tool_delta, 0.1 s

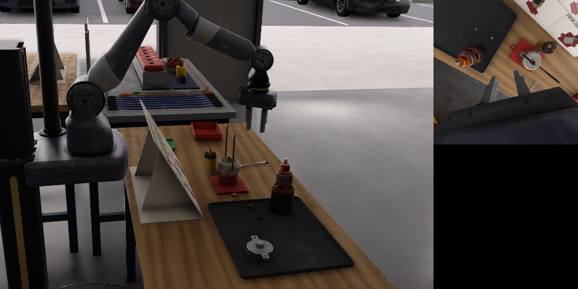R 149 535 1534, 0 100 0, -91 0 42, 36. Base. Camera 783, 2 36 93, 100 -4 0

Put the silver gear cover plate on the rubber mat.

R481551495499500500500 B500500500
